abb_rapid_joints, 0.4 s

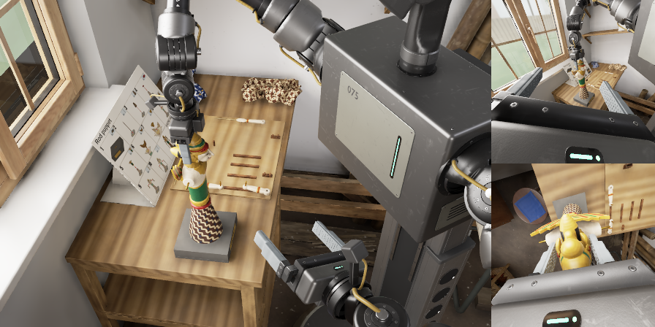R joints -44 137 26 133 -49 6 19, 390 -362 1104, -1 -1 -100, -58 -81 2, 59. L joints 35 53 -14 139 -44 20 -116, 381 127 1304, 7 -100 -7, -92 -4 -39, 110. Torso joints 872. Base. Camera 641 552 1941, -29 -66 -69, -90 44 -5
T_ROB_R: MoveAbsJ [-44.3,137.2,25.6,132.9,-48.9,6.2,19.0], vmax, fine, tool0;
T_ROB_R: g_MoveTo 59.5;
T_ROB_L: MoveAbsJ [34.6,52.6,-14.3,139.4,-44.2,19.7,-116.2], vmax, fine, tool0;
T_ROB_L: g_MoveTo 110.0;
Set_torso [871.5];
Set_base [0.0,0.0,0.0];

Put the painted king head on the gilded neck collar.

T_ROB_R: MoveAbsJ [-44.4,137.0,25.5,132.8,-48.8,5.6,18.7], vmax, fine, tool0;
T_ROB_R: g_MoveTo 49.7;
T_ROB_L: MoveAbsJ [34.8,52.4,-14.5,139.2,-44.3,19.7,-116.2], vmax, fine, tool0;
Set_base [-0.1,0.0,0.0];
